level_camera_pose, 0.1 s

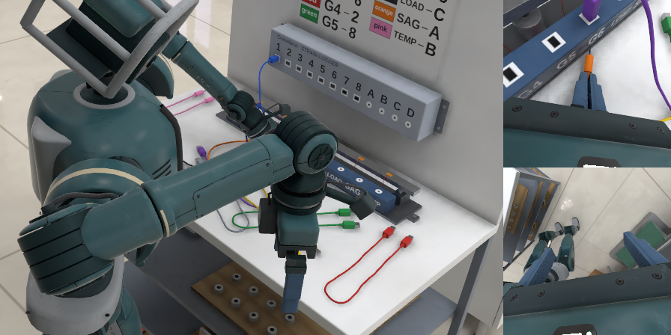R 104 679 749, 0 100 0, 5 0 -100, 110. L 189 1071 1589, 67 73 -10, -15 1 -99, 2. Base. Camera 1090, 5 56 82, 100 -8 0
R526670437500600500505500400110 L547768647567573490485501401002 B500500500

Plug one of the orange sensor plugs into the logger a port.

L547768647567573490485501401000
